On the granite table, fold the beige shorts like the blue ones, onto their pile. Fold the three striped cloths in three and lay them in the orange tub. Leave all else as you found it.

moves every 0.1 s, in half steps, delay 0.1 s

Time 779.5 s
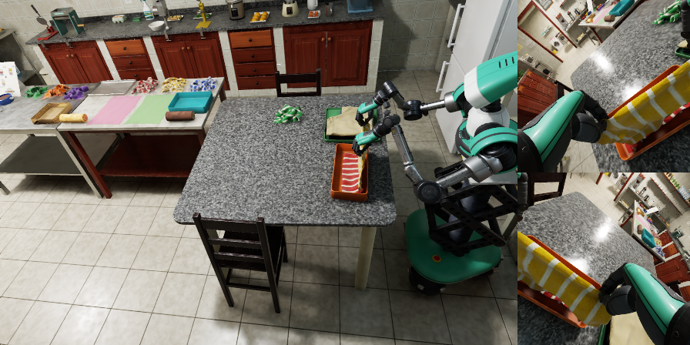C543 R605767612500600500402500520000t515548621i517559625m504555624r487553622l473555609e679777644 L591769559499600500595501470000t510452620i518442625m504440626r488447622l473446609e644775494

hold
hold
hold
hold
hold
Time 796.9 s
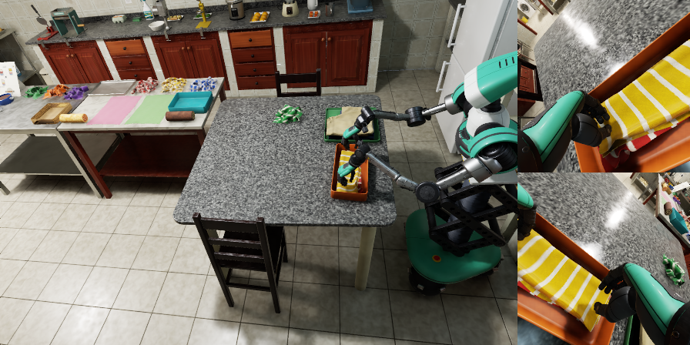C543 R592807615517599496403517519024t515527625i521566625m504567626r487566622l473569609e682785640 L579820561525597493594475476009t515464624i521440625m504440625r488440622l473438609e649785501

L514518496t499500500i500501499m500499500
L522510493t501492497i500505498m500502499
L526500492t499509503i500498501m500500501
L528496493t501499500i500501500m500501500
L528496493t501490496i500505498m500504499
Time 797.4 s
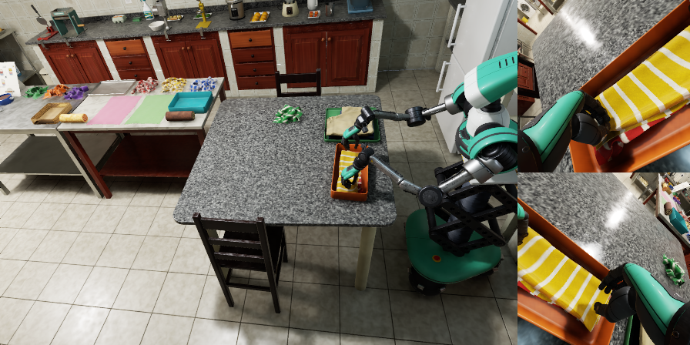C543 R592807615517599496403517519024t515527625i521566625m504567626r487566622l473569609e682785640 L584823560524597494594475475002t515459622i521444624m504441625r488441622l473439609e652788498

L524492494t500504501i500498501m500500501
L518486496499500502500t500500501i500499500m500501500r500505500l500504500
L511480498501502504500t499509503i500497501m500498501r499500500l499500500e499496485
L505476498501502504500i500498501r500499500l500499500
L500470500502502505500
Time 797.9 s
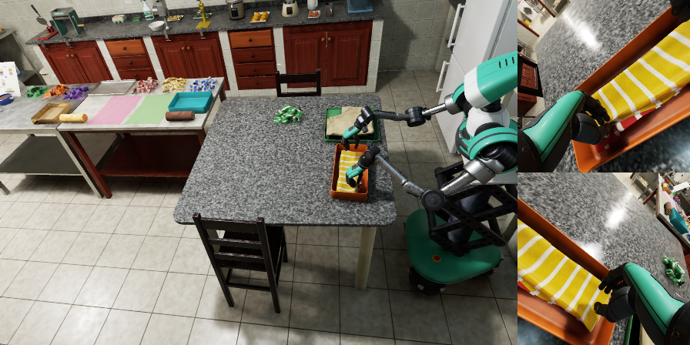C543 R592807615517599496403517519024t515527625i521566625m504567626r487566622l473569609e682785640 L589820559522597493594477475004t515461623i521443624m504442625r487443622l472441609e654790494

L499470502502502505500t500504501i500498501m500498501r500497500l500497500
L497470501502502505500m500498500l500498500
L494472500501502504500t500503500i500498500m500497500r500497500l500497500
L490472503501502504500
L488474504501502503500i500498500
